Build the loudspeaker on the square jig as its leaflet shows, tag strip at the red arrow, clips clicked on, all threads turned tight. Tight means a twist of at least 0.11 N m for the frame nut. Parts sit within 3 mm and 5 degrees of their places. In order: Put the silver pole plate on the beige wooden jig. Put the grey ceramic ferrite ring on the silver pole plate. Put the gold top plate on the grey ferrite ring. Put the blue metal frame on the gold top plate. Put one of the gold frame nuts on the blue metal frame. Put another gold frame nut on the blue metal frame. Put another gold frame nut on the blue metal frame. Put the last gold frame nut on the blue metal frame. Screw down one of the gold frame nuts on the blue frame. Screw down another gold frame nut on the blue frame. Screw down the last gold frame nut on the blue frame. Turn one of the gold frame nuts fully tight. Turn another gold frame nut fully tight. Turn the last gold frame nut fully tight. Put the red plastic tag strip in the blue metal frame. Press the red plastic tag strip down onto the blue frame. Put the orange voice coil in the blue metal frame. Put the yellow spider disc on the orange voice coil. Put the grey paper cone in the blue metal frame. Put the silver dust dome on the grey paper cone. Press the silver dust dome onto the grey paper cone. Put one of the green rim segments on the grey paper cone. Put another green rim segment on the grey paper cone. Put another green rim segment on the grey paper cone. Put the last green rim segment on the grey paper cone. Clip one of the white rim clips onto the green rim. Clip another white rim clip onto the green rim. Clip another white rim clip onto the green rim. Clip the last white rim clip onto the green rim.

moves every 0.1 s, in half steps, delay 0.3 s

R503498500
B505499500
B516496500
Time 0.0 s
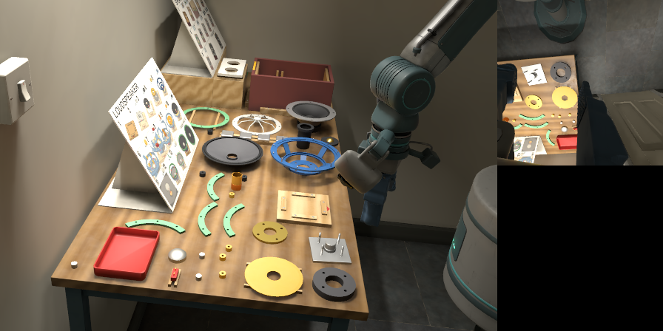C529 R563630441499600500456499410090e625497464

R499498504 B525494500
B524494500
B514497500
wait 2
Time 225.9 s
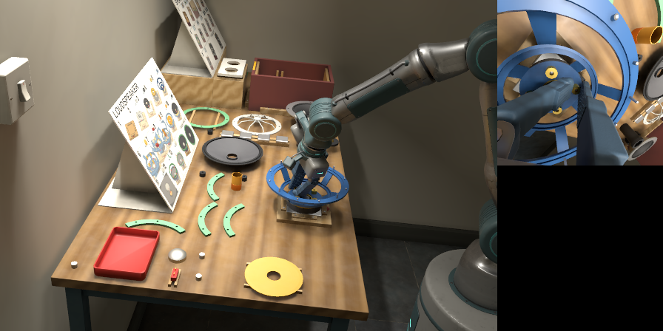C529 R543678546487594532466465587013e624563497

hold
hold
R504506498498502499510
R503502500498502499503
hold
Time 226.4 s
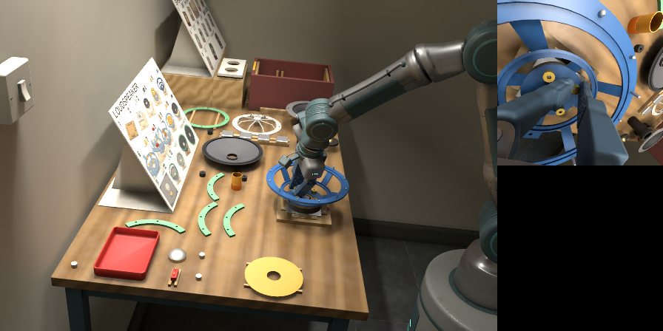C529 R543678546490594534475465590013e623564497

R503504500
hold
hold
R503502500501500498500
hold
hold
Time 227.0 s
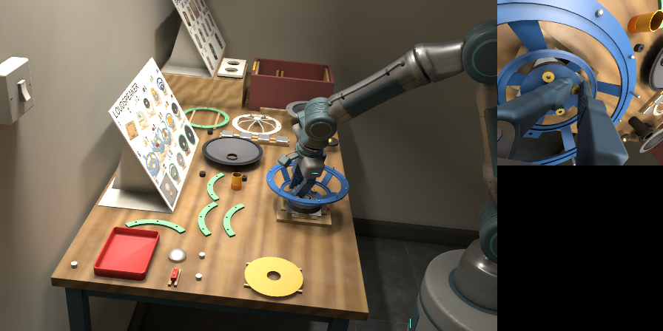C529 R543678546490594533475466591015e623564497

R503498500
R503492500
R504480495
R503470492500496500503
R503472492500474500500
R501478496499448502500
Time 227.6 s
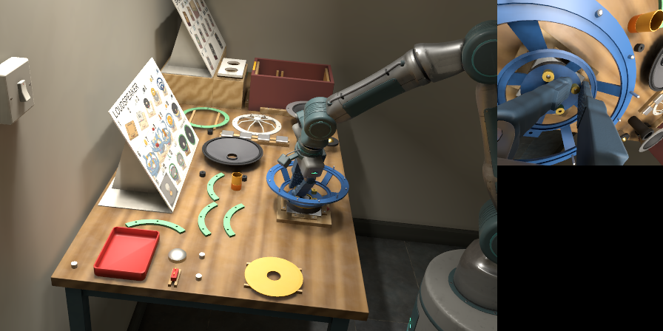C529 R543678546491594533475466591016e623564497

R501488496499430502500
R500494497499422502500
R500496497499422502500
R498496499499426502500
R500496497499426502500
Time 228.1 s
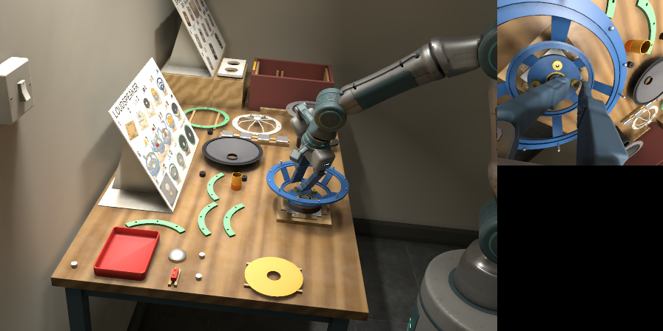C529 R543672544480594528447466577019e630561495

R501496496499428502500
R501496496500452503500
R501498498500480503500
R501498498500496500500
hold
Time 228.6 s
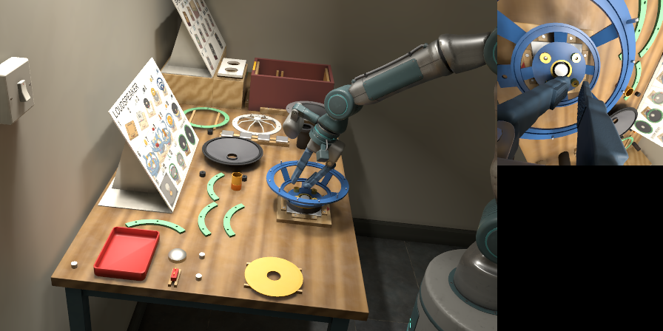C529 R543672544467594509410466525019e634561498

hold
R498510499500500500497
R494522501501498498500
R494522501
R496514499
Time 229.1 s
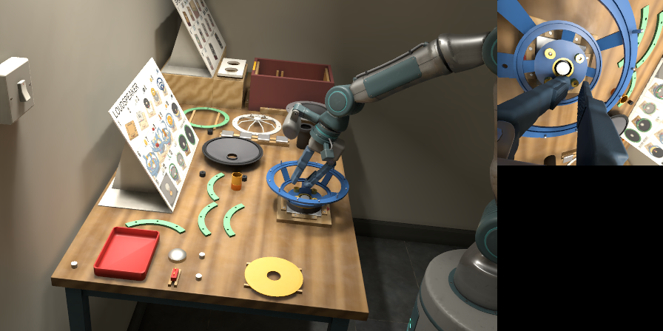C529 R543672544466594506408465517019e634561498

R498510499
R497510500
R497508500
R500506500
hold
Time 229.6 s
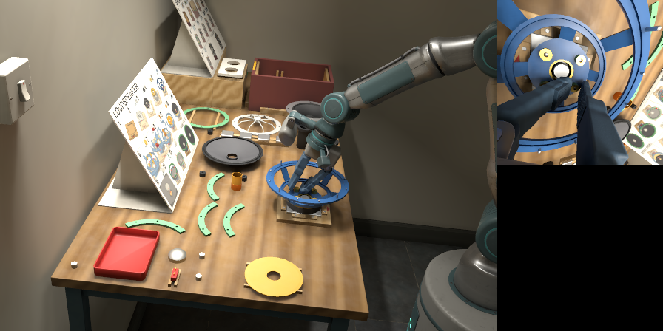C529 R541677544466594506407466516016e630562500

R500504500500500503484
R504508498
R510512497
hold
hold
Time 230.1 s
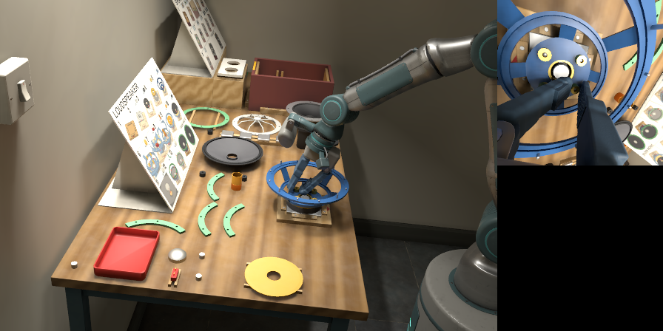C529 R541678544466594506408465516015e629562501

R507510498500500497500
hold
hold
R508512499498516499500
R508512499500530497500
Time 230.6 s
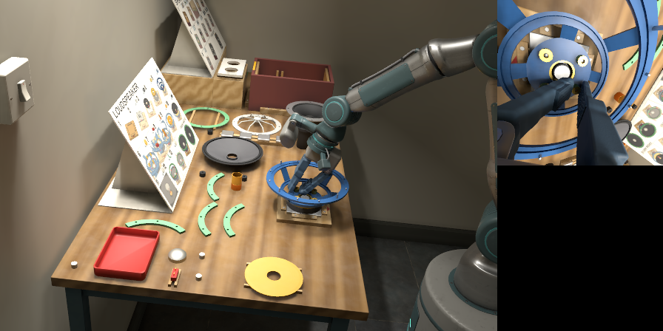C529 R541678544465593507408464516013e630562501

R510512500500536497500
R508512499498538499500
R510512497498540499500
R510512497500540497500
R510512497500538497500
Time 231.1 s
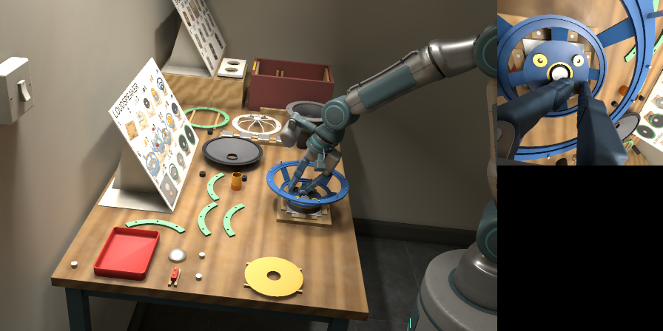C529 R541678545467593513412464532013e630562499

R510512497498538499500
R510512497498538499500
R510512497498538499500
R510512497500538497500
R510512497500540497500
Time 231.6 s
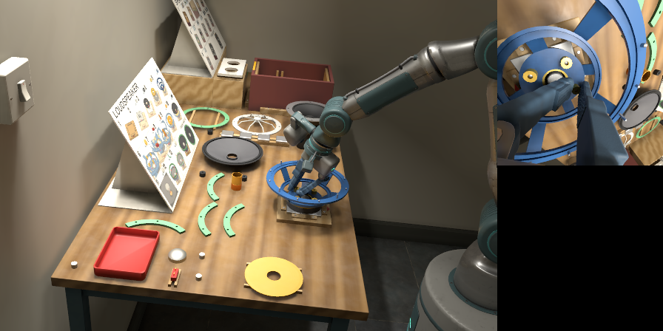C529 R542678545472593523429464560013e629562497

R510512497498540499500
R510512497498538499500
R510512497498538499500
R510512497500536497500
R508512496500524497500
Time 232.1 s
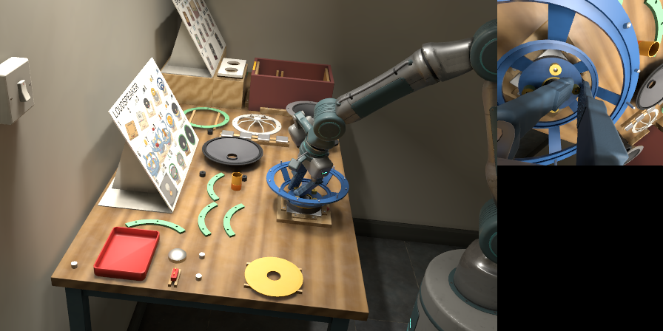C529 R542678546482593531454464581013e626563497

hold
hold
R504506498498502499510
R503502500497502498504
R503500500498500499500
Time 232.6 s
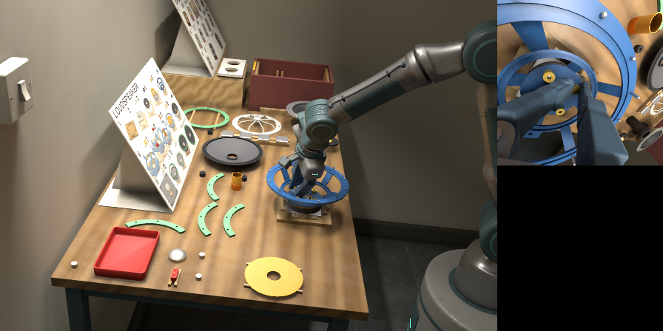C529 R543678546490593535474464590013e623564497

hold
R504504498500500500500
hold
R503502500
hold
